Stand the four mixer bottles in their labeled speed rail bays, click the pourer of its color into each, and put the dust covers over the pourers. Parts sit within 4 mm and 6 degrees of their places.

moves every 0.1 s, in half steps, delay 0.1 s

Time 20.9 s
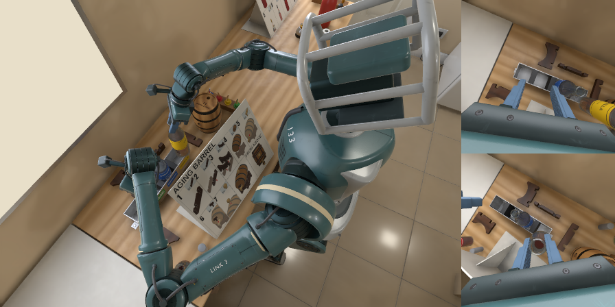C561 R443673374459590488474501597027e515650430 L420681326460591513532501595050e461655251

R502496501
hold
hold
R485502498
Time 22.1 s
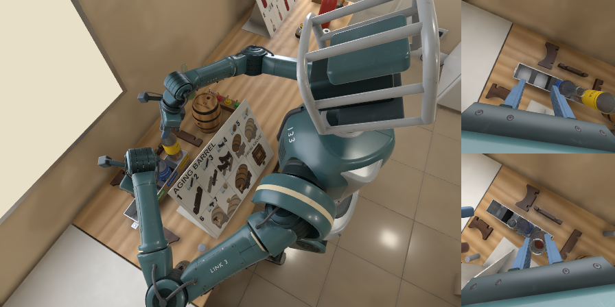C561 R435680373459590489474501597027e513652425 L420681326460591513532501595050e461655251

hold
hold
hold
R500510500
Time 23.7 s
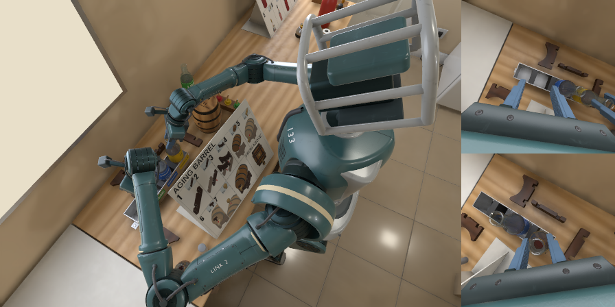C561 R435696372459590489474500597039e515661425 L420681326460591513532501595050e461655251

R502500500 L500498500
R507486502 L500486500
R516466504500500500507 L500470500
R525444508 L500464500
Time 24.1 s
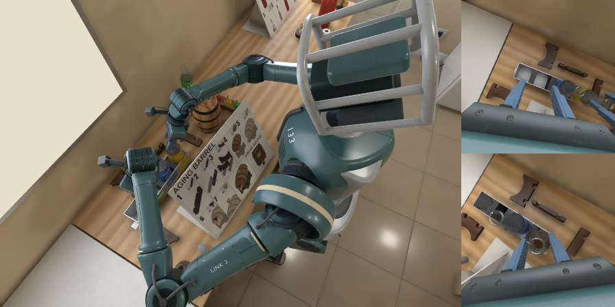C561 R436695373459590489474500597043e515661426 L420680326460591513532501595050e461655252

R530434513500502500500 L502468500
R536434536500512500500 L502480500
R542442560500522502500 L500492500
R543460582500528502500
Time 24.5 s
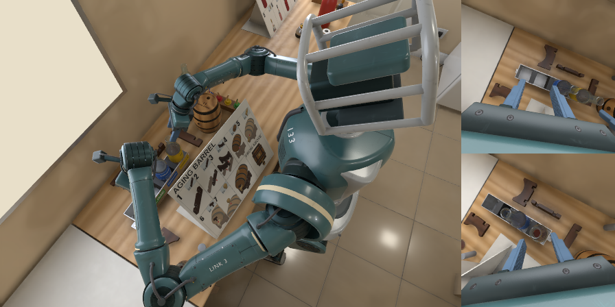C561 R442682376458590490478500597050e517656431 L420674326460591513532500595050e460653253

R542474593500532502500
R537488600500534502500
R535498600500534502500
R532502597500532502500
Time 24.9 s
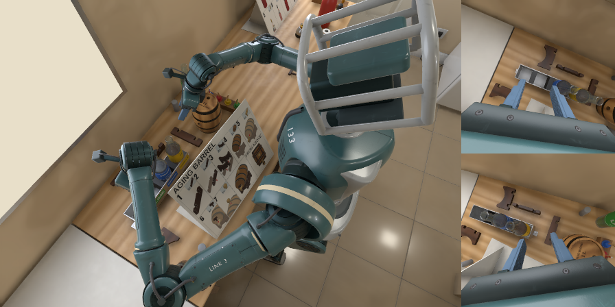C561 R450676394455589499499500600050e526654443 L420674326460591513532500595050e460653253

R528502588500526502500
R523504568500518502500
R515504546
R508502523502502500500
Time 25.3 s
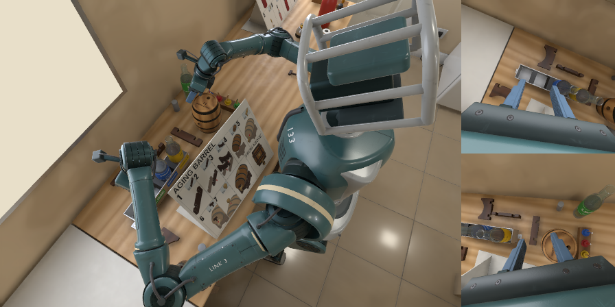C561 R456676413454588508518501598050e537655452 L420674326460591513532500595050e460653253

R502500508
hold
hold
B499500501
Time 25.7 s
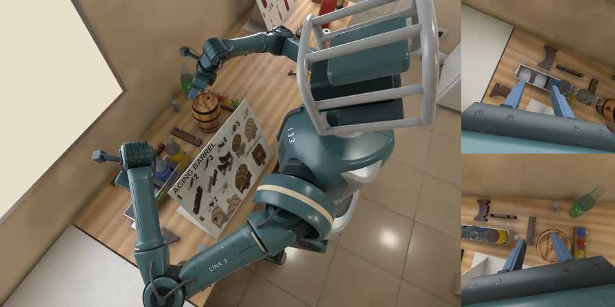C561 R457676416454588509519500598050e538655454 L420674326460591513532500595050e460653253

B498502509
B495505524
B491508541
B487511555
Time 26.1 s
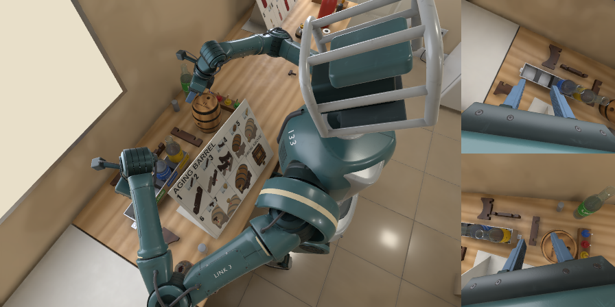C561 R454676409454588507515500599050e535655452 L421674318459591511527501596050e463653249

B485513565
B484514570
B484514570
B485513563
